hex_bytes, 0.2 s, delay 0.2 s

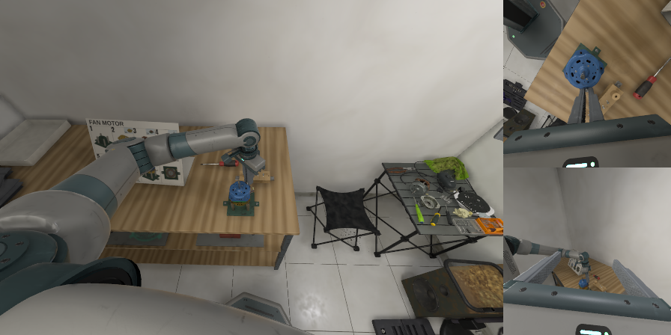R 406 209 208, -80 7 60, 59 27 76, 128. L -13 658 468, 0 100 2, -69 -1 72, 8. Base. Head 16 51. Camera 1644, 0 77 63, 100 0 0

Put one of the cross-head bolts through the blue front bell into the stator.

8008008008008008000007FB7F7835800800800FEF800800800800800
